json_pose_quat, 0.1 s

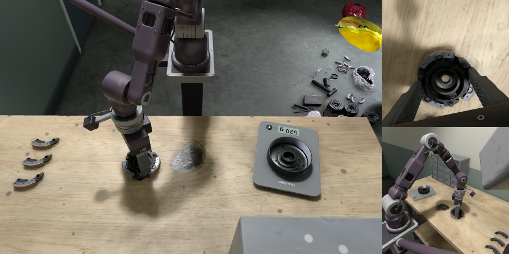R 460 -131 37, 0 0 -100, -87 -50 0, 76. Camera 871 22 678, -63 -2 -78, -2 100 -1
{"arm": {"position": [0.460, -0.131, 0.037], "rotation": [0.000, -0.866, 0.499, -0.001], "gripper": 0.076}}

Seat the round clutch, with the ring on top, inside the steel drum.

{"arm": {"position": [0.458, -0.130, 0.048], "gripper": 0.036}}
